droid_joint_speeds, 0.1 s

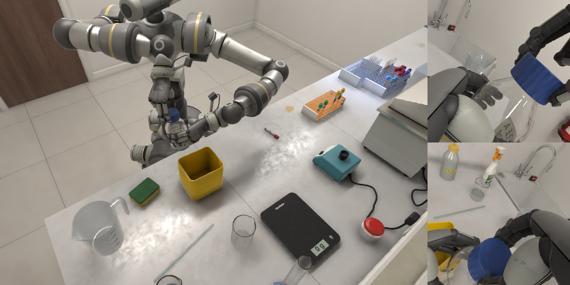R joints 124 2 -92 93 -107 83 -76, 542 171 283, 4 20 -98, 99 -11 2, 38, tips 12 14 104, 21 65 105, 5 63 105, -8 33 49, -18 34 44. L joints 57 74 -51 112 140 -29 15, 543 176 218, -14 -95 -28, -99 15 -1, 57, tips 12 -5 104, 18 -75 105, 4 -75 105, -11 -77 102, -23 -81 90. Torso joints 248. Camera 1164 399 857, -67 -9 -74, -16 99 2

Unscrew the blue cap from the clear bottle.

[-0.29, 0.56, 0.14, 0.29, -0.05, -1.22, -2.07, 0.72, 0.000, 0.000, 0.000, 0.000, 0.000, 0.000, 0.000, 0.000, 0.000, 0.000, 0.000, 0.000, 0.000, 0.000, 0.000, 0.32, -0.39, -0.05, -0.58, -0.02, -1.08, 0.00, 0.48, 0.000, 0.000, 0.000, 0.000, 0.000, 0.000, 0.000, 0.000, 0.000, 0.012, -0.008, 0.000, -0.024, 0.001, 0.001, 0.000]
